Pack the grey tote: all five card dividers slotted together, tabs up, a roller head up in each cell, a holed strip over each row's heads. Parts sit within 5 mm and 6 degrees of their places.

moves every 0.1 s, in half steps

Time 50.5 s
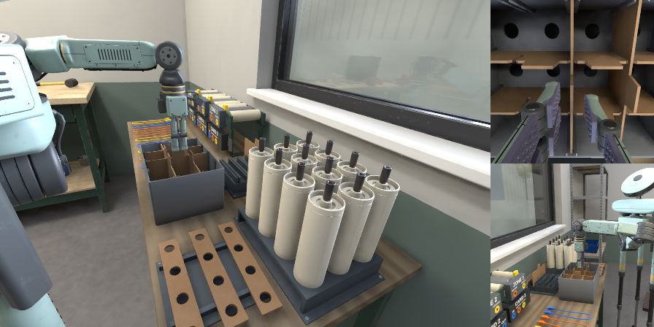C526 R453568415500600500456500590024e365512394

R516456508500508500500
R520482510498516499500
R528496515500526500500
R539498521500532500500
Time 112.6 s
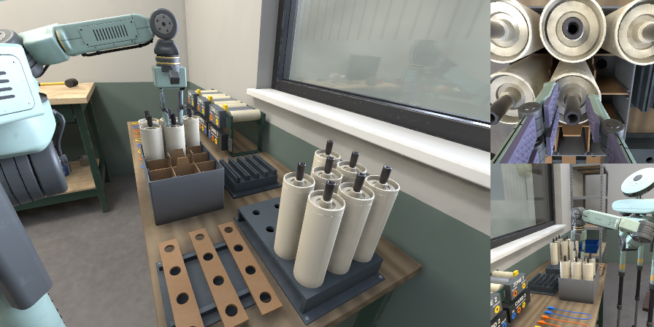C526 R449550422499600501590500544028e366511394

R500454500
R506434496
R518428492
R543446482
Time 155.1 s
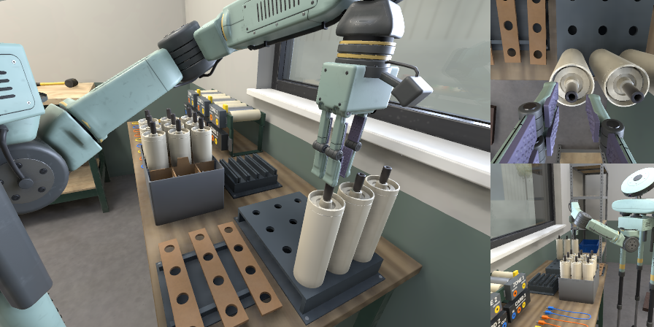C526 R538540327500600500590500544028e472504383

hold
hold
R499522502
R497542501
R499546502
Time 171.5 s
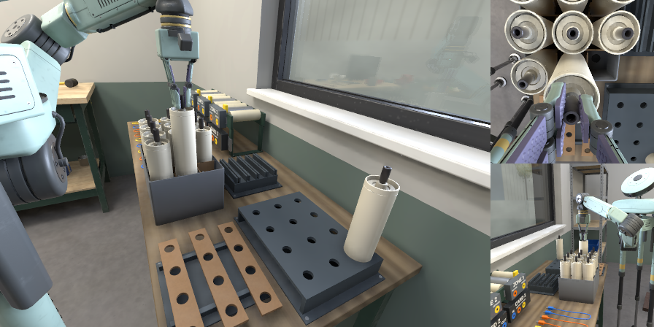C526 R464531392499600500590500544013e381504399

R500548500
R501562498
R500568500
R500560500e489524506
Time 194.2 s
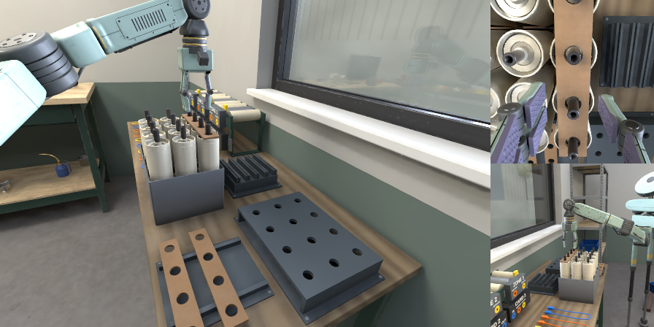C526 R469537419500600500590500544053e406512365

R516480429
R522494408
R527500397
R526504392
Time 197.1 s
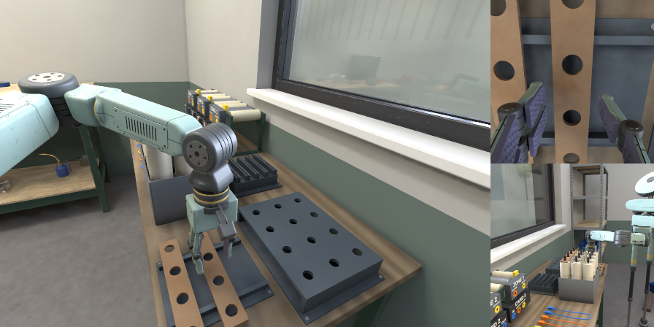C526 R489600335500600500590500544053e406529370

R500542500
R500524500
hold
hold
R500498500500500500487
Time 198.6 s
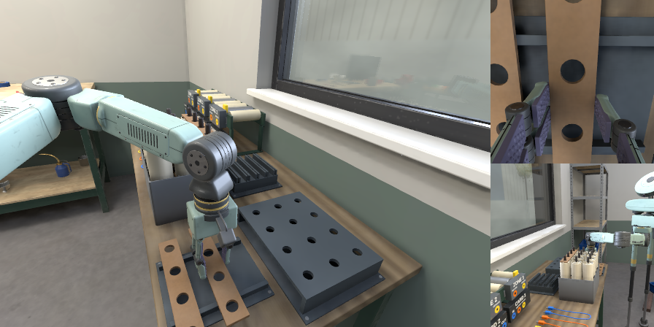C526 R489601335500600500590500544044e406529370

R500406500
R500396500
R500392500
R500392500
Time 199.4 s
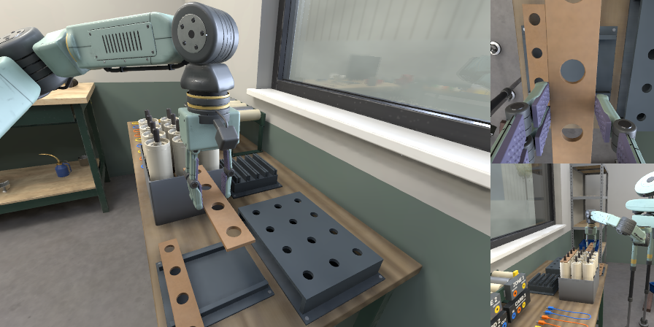C526 R488556336500600500590500544044e403509364

R482408540
R471428564
R462448582
R457470595
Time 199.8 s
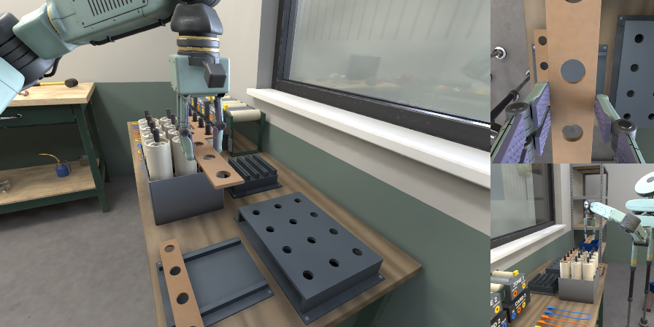C526 R483539348500600499590500544044e397506362

R456488599
R456498599
R453502600
R453502600502500501500e471512498
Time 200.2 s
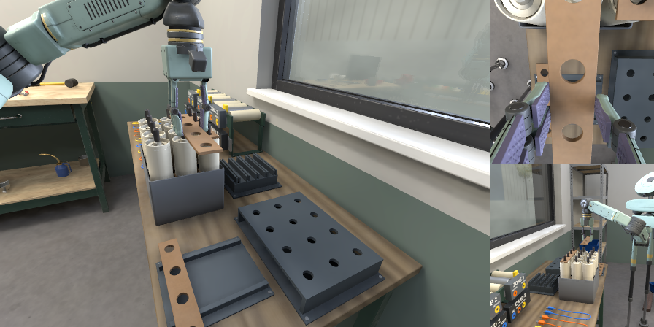C526 R474537367500600499590500544044e390511362

R453502600e471488487
R455502601e477486487
R455500603
R453502600
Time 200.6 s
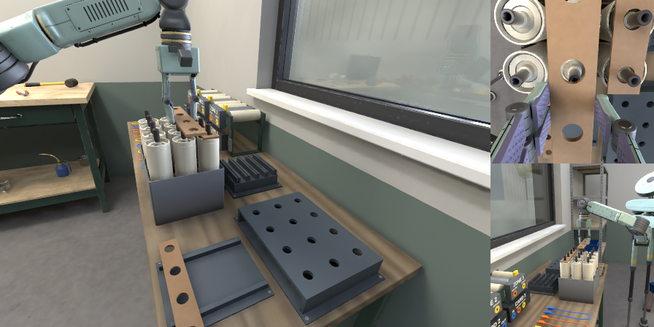C526 R463537391500600499590500544044e385510361

R453504600
R458502593
R465504581
R477512555
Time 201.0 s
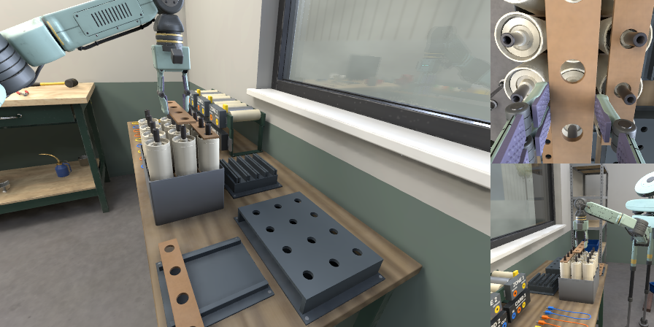C526 R455538410500600499590500544044e387512362

R486518531
R495514513
R499506504
hold
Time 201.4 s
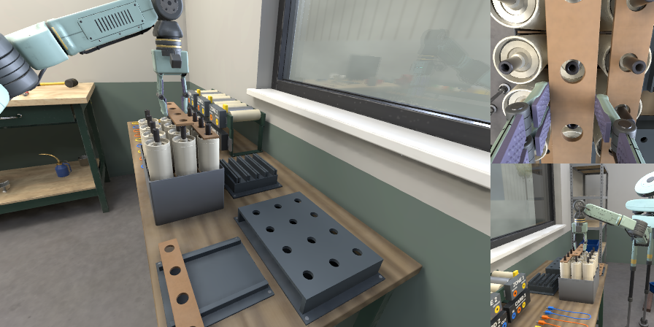C526 R453540414500600500590500544044e387513362

hold
R500512500
R501522498
R500530500
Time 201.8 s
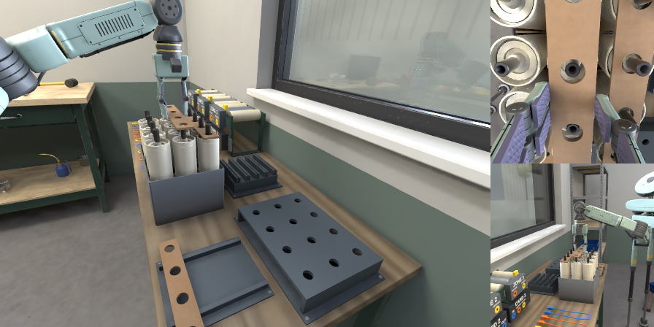C526 R453543414500600500590500544044e386514363

R502532501
R500534500
R500532500500500500510
R500522500500500500506
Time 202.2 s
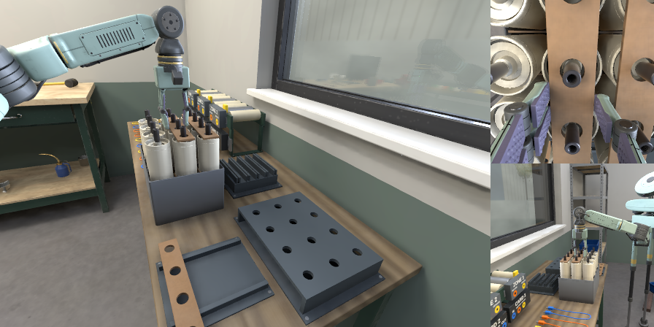C526 R453550414500600500590500544048e384518363

hold
hold
hold
hold
R500478500500500500503
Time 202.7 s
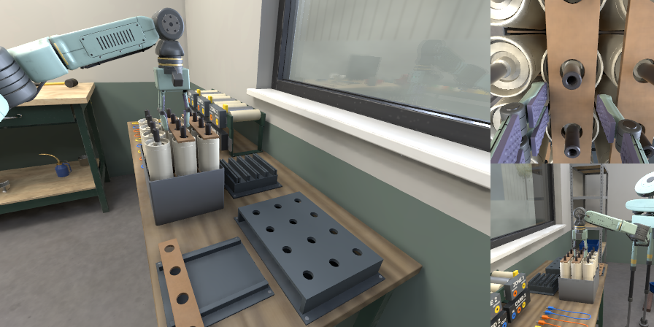C526 R453550414500600500590500544050e384518363

R501454498
R501434492
R505432482
R511454455
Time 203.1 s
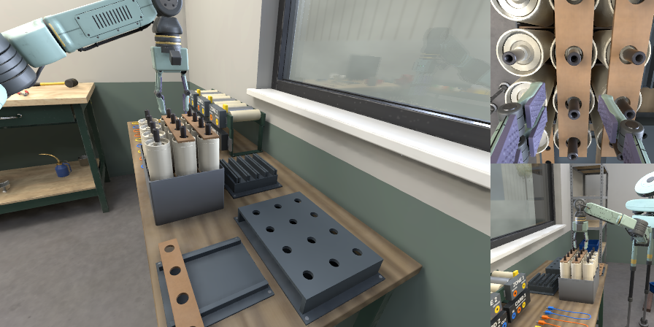C526 R454537411500600500590500544053e387512362

R517480427
R521494405
R523500395
R525504390
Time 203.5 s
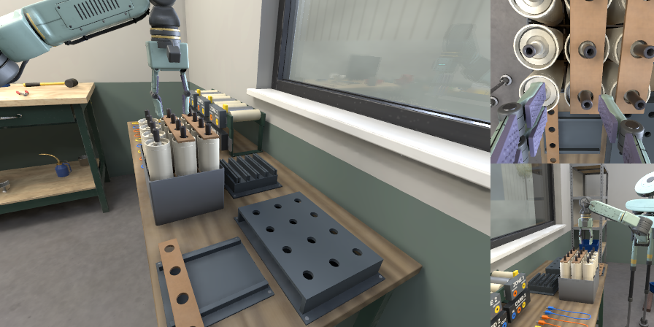C526 R458536391500600501590500544053e382510359

R525506390
R524508392
R524514392
R524530398
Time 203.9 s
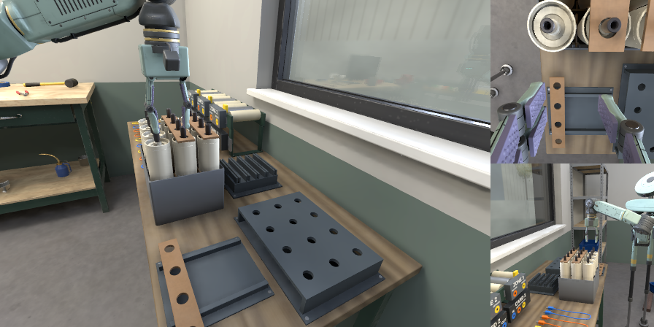C526 R463538368500600501590500544053e379508357

R522544402
R522562408
R521574418
R518584425
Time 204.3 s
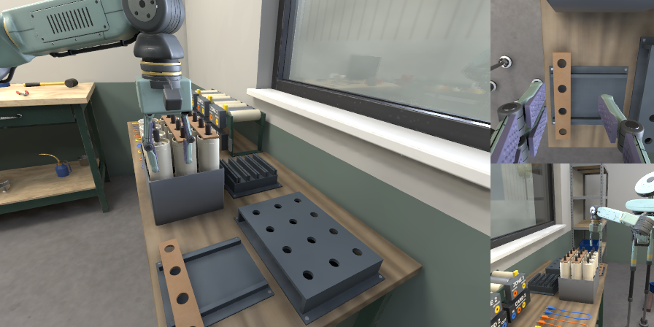C526 R467552349500600501590500544053e380509358

R516586429
R515586433e517512513
R515588433
R514588435e533536525
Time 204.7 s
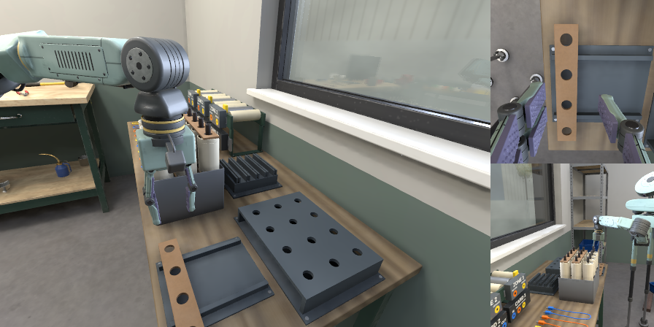C526 R471571335499600501590500544053e384512361

R513592438e541558533
R511592453e539552528
R508588469e530538518
R505574482
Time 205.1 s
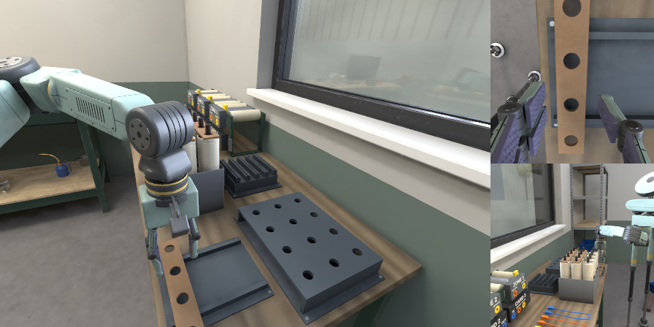C526 R473588326500600500590500544053e392522367

R502552494
R499526497
hold
R500500500
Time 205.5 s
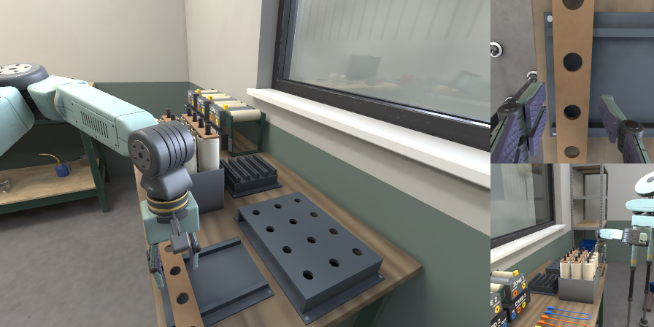C526 R473595325500600500590500544053e393525368

hold
R500504500
R499520502
R499540502
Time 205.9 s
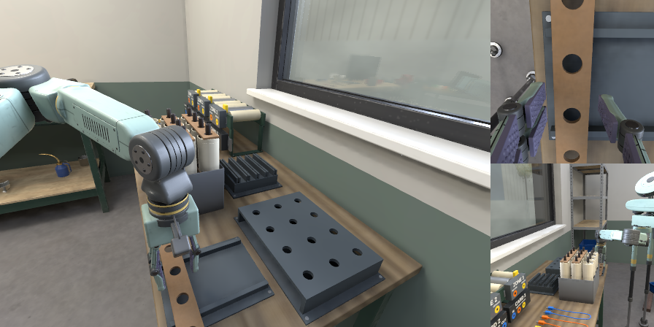C526 R473598325500600500590500544053e394526368

R500548500
R500540500
R500522500
R500508500
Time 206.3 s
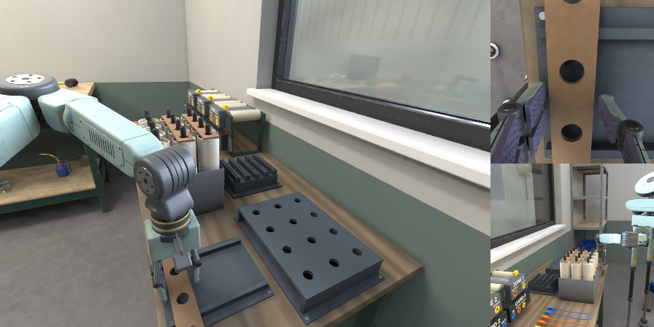C526 R473605325500600500590500544053e395529369

hold
R500500500500500500487
hold
hold
hold
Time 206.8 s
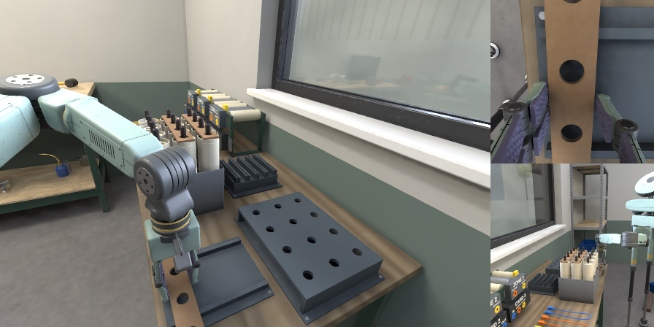C526 R473605325500600500590500544044e395529369

hold
hold
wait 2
R500478500
R500452500
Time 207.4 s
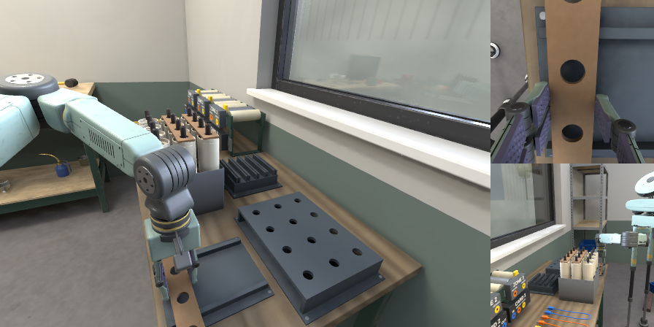C526 R473604325500600500590500544044e395529369

R500426500
R500406500
R500394500
R500390500
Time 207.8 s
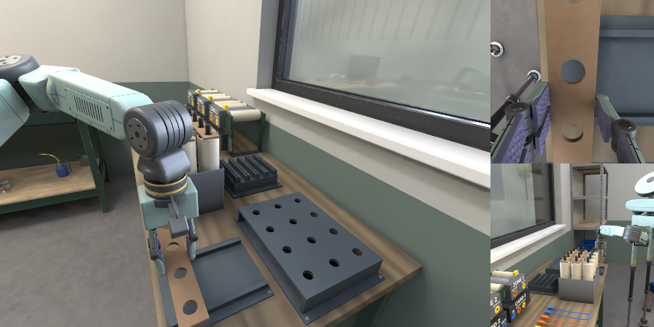C526 R473585325500600500590500544043e392520366

R500388500
R500390500
R499390504
R496394509
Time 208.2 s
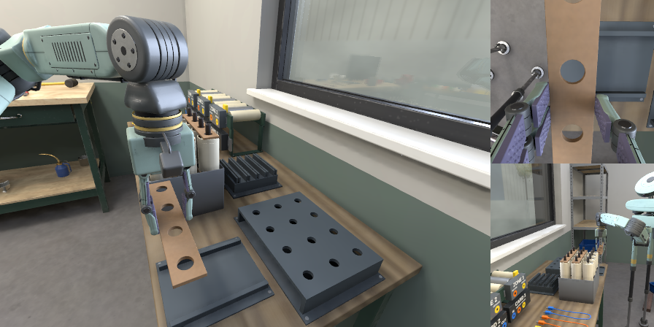C526 R472561326500600500590500544043e390511362

R490398526
R480408546
R472428568
R464450585
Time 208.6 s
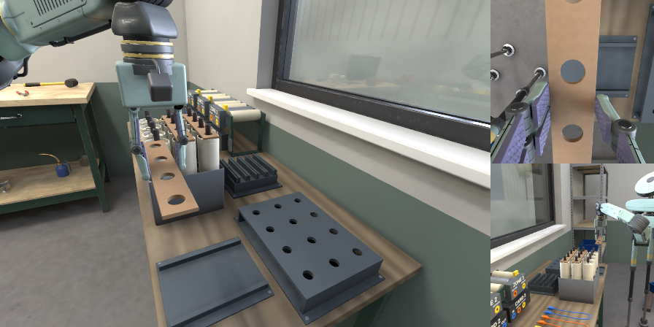C526 R470543332500600500590500544043e386507359

R459474598
R456490603e450516490
R456498603e450502481
R457500601e457502484
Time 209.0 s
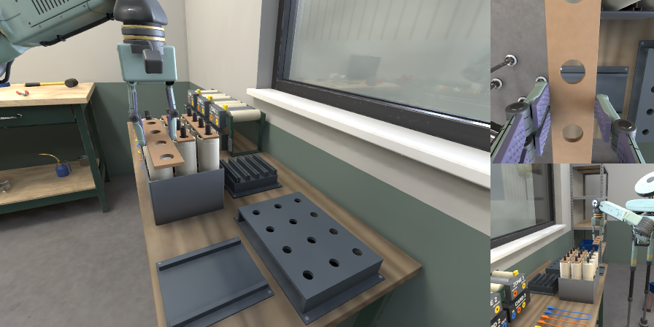C526 R460538356500600499590500544044e376511357

R456502603e461492479
R454504604e470494482
R454502604e481506493
R456502605e490510498
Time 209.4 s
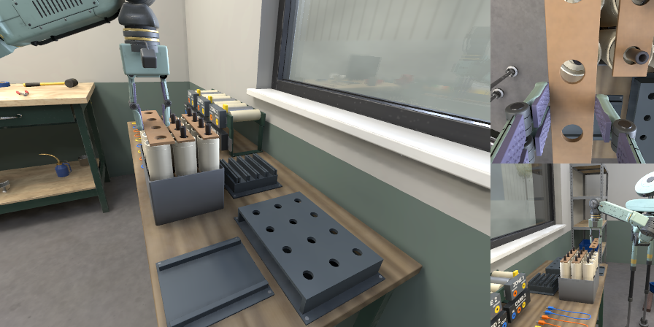C526 R450538377500600499590500544044e370511355

R456502605e493490491
R455502601e498486493
R458500593e506496502
R464504585
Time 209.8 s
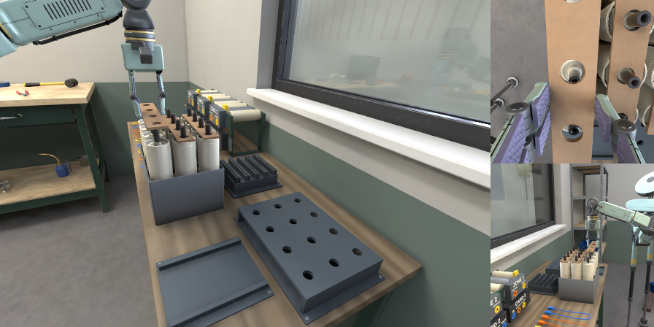C526 R441537398500600499590500544044e370510354

R475514559
R487520534
R495514513
R498506506
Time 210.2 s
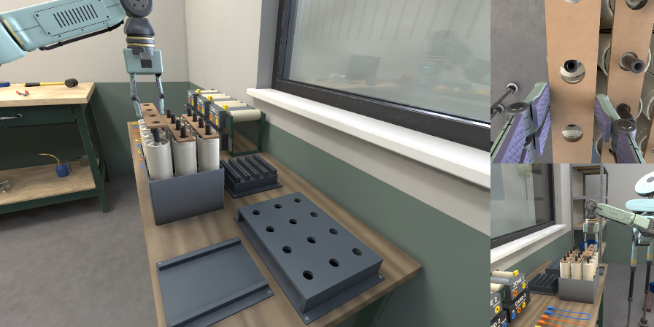C526 R438540407500600500590500544044e371512356

hold
hold
R500510500
R498522499
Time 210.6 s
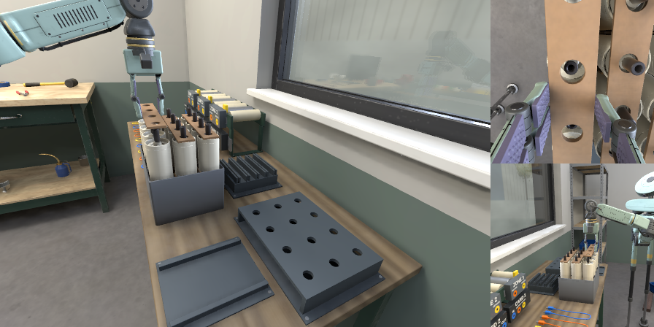C526 R438541407500600500590500544044e371512356

R497530501
R500532500
R500534500
R500534500500500500510
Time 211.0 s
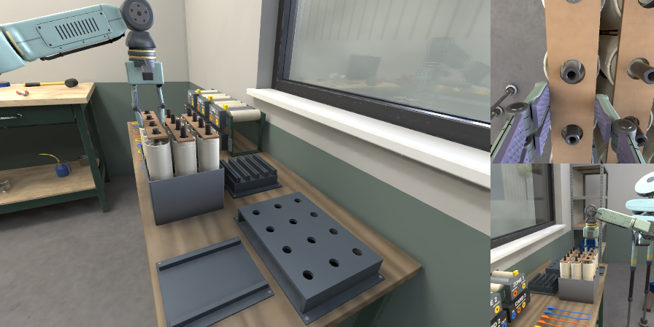C526 R438548407500600500590500544044e369515356

R500522500500500500507
hold
hold
hold
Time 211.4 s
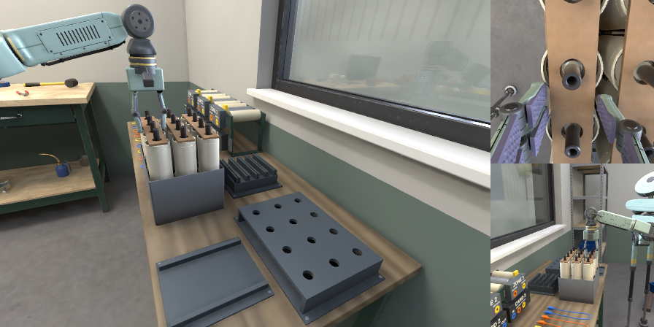C526 R438551407500600500590500544051e368517356

hold
R500480500
R500456500
R500434496
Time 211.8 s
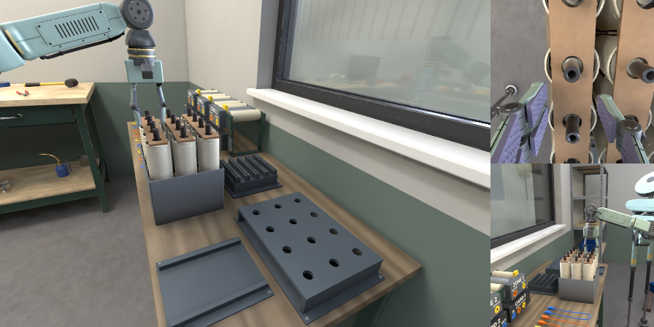C526 R438544407500600500590500544051e369515356

R497424486500500500540
R492428460500500500540
R486440437500500500540
R482452425500500500540
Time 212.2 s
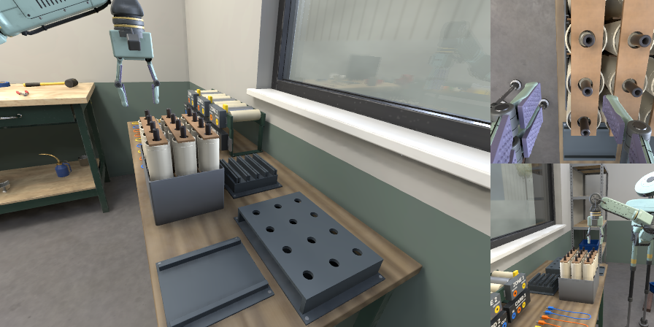C526 R435530397500600501590500544066e368507352

R482460425500500500539
R487470439
R490480458
R496492477
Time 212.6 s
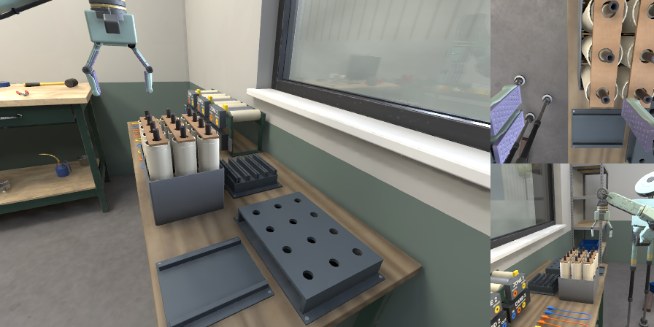C526 R433524385500600501590500544100e362504346

R498498493
hold
hold
hold
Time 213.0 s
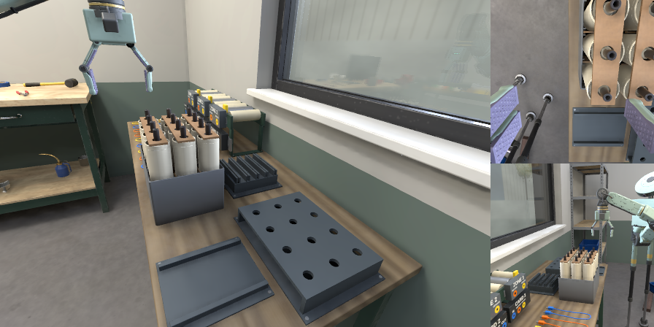C526 R433524385500600500590500544101e362504346

hold
hold
hold
hold
